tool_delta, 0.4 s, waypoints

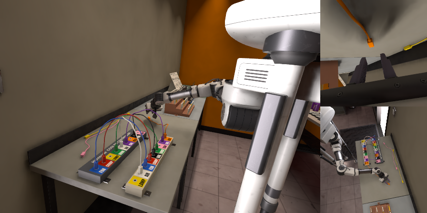R -44 389 1196, -28 64 72, -93 1 -37, 32. Base. Camera 449, 2 27 96, 100 -8 0

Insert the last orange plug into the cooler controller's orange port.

R526499536500500500500 B500500500
